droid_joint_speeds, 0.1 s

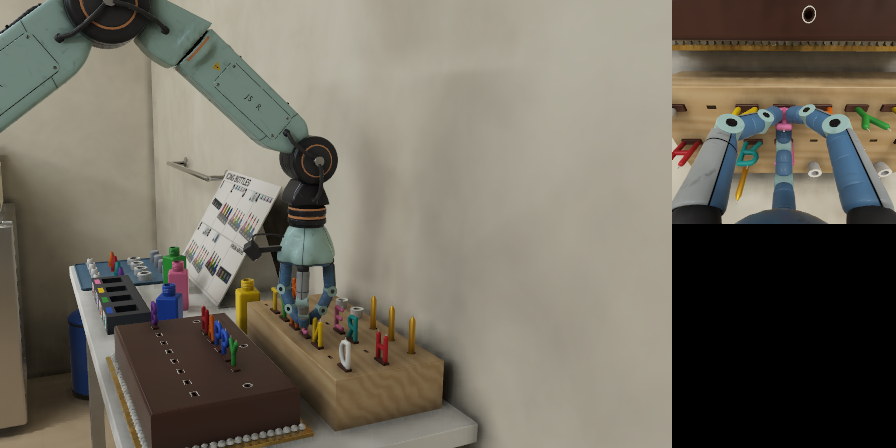R joints 2 38 89 1 49 -63, 553 -14 109, -1 1 -100, 49 87 0, 6, tips 0 -11 146, 10 5 146, -9 5 146. Torso joints 315. Base. Camera 175 -924 433, 42 89 -17, 91 -42 2

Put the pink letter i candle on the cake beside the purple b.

[0.00, -0.08, -0.02, 0.00, 0.11, 0.00, 1.00, 0.000, 0.000, 0.000, 0.000, 0.000, 0.000, 0.000, 0.000, 0.000, 0.000, 0.000, 0.000, 0.00]
